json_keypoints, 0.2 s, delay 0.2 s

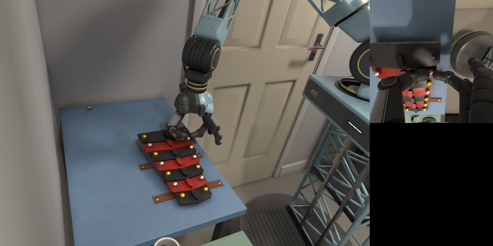R 584 -15 55, 0 0 -100, -98 -22 0, 6, tips 0 -17 158, 30 95 176, 0 13 161, -30 95 176. Camera 743 665 555, -17 -83 -54, -99 13 11
{"arm": {"points": [583.8, -14.4, 175.2, 596.5, -11.9, 55.2, 571.3, -17.5, 55.2], "thumb": [0.0, -16.6, 158.5], "index": [30.3, 94.9, 176.2], "middle": [0.0, 12.6, 160.7], "ring": [-30.3, 95.3, 176.4]}}

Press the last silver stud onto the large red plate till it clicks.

{"arm": {"points": [584.2, -13.8, 180.4, 597.9, -11.0, 60.4, 570.4, -17.2, 60.4], "thumb": [0.0, -18.2, 158.9], "index": [30.3, 94.8, 176.3], "middle": [0.0, 13.6, 161.3], "ring": [-30.3, 95.5, 176.2]}}
